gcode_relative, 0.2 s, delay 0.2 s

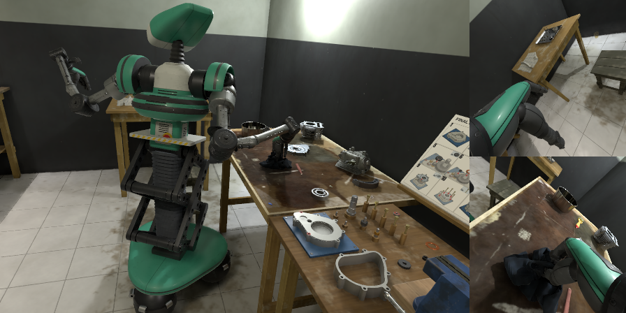R 162 -464 37, 1 -1 -100, 91 41 1, 0, tips 15 37 125, 22 52 126, 4 53 126, -13 48 122, -28 49 109. L 242 677 227, 0 0 -100, -100 0 0, 96, tips 15 12 123, 21 -106 124, 4 -106 125, -13 -107 122, -28 -104 102. Base. Camera -1135 -585 581, 89 22 -39, 27 -96 6

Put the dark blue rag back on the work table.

T1 G91 G1 X0.0 Y0.0 Z0.0 A0.0 B0.0 C0.0 S52.5
T1 M100 (thumb) 0.2 -15.1 0.1
T1 M100 (index) -1.3 7.7 -0.6
T1 M100 (middle) 0.9 7.1 -0.1
T1 M100 (ring) 1.1 3.4 -0.5
T1 M100 (little) 0.7 5.0 -1.0
